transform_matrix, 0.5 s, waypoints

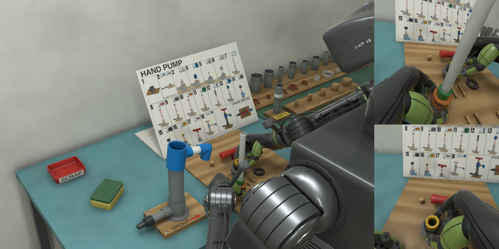R 513 -191 44, 14 56 -82, 97 -25 0, 16, tips 15 26 124, 15 70 125, 7 43 71, -9 40 64, -21 40 57. L 450 -121 19, -3 -76 -65, -100 4 -1, 18, tips 17 -24 124, 15 -70 125, 7 -44 65, -10 -42 58, -22 -41 52. Base. Camera -280 652 902, 66 -53 -53, -63 -78 0
right matrix: 0.210 0.967 0.142 0.513 0.791 -0.254 0.556 -0.191 0.574 -0.004 -0.819 0.044; gripper: 0.016; thumb: 0.015 0.026 0.124; index: 0.015 0.070 0.125; middle: 0.007 0.043 0.071; ring: -0.009 0.040 0.064; little: -0.021 0.040 0.057
left matrix: -0.037 -0.999 -0.025 0.450 -0.650 0.043 -0.759 -0.121 0.759 -0.012 -0.651 0.019; gripper: 0.018; thumb: 0.017 -0.024 0.124; index: 0.015 -0.070 0.125; middle: 0.007 -0.044 0.065; ring: -0.010 -0.042 0.058; little: -0.022 -0.041 0.052
base: 0.000 0.000 0.000

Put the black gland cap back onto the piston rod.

right matrix: 0.172 0.978 0.114 0.513 0.800 -0.206 0.564 -0.190 0.575 -0.006 -0.818 0.104; gripper: 0.001; thumb: 0.016 0.034 0.123; index: 0.016 0.061 0.123; middle: 0.007 0.043 0.065; ring: -0.009 0.040 0.059; little: -0.021 0.040 0.053
left matrix: -0.035 -0.999 -0.027 0.450 -0.651 0.043 -0.758 -0.121 0.759 -0.009 -0.651 0.018; gripper: 0.003; thumb: 0.017 -0.030 0.123; index: 0.016 -0.063 0.124; middle: 0.007 -0.045 0.065; ring: -0.011 -0.042 0.058; little: -0.021 -0.041 0.052
